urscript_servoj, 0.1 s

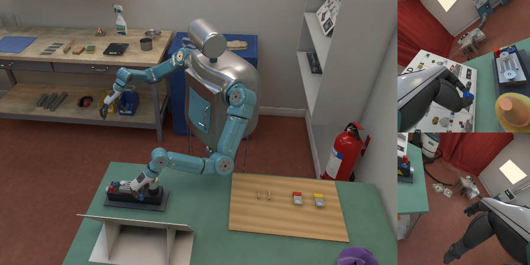R joints 29 47 -15 119 40 -90 31, 472 -314 223, 0 0 -100, 100 0 0, 96, tips 15 -12 123, 21 106 124, 4 106 125. L joints 38 22 -22 91 22 -80 17, 573 232 146, 0 0 -100, -100 7 0, 4, tips 15 -33 124, 16 -59 125, 7 -45 63. Torso joints 424. Base. Camera 850 1172 1283, -41 -66 -64, -84 54 -1
servoj([0.5045, 0.8276, -0.2692, 2.0822, 0.7004, -1.5672, 0.5423]) # right
rq_move(0) # right
set_thumb([0.015, -0.012, 0.123]) # right
set_index([0.021, 0.106, 0.124]) # right
set_middle([0.004, 0.106, 0.125]) # right
servoj([0.6589, 0.3769, -0.3852, 1.5830, 0.3765, -1.3970, 0.3049]) # left
rq_move(246) # left
set_thumb([0.015, -0.033, 0.124]) # left
set_index([0.016, -0.059, 0.125]) # left
set_middle([0.007, -0.045, 0.063]) # left
set_torso([0.424])
set_base([0.000, 0.000, 0.0000])

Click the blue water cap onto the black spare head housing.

servoj([0.5033, 0.8279, -0.2677, 2.0822, 0.7018, -1.5659, 0.5420]) # right
servoj([0.7375, 0.2630, -0.4530, 1.5022, 0.2942, -1.4098, 0.3594]) # left
rq_move(255) # left
set_thumb([0.019, -0.065, 0.109]) # left
set_index([0.022, -0.028, 0.109]) # left
set_base([0.000, 0.000, -0.0001])
